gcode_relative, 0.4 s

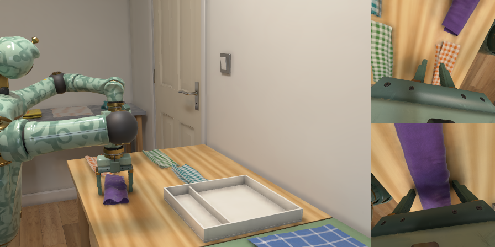R 467 -43 14, 0 1 -100, 99 -16 0, 93. L 541 204 123, -1 -10 -99, -100 -1 1, 30. Base. Camera 189 -1307 521, 39 90 -21, 92 -40 -1

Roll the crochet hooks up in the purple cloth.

T1 G91 G1 X1.2 Y-0.8 Z0.4 A0.0 B0.0 C0.0 S88.9
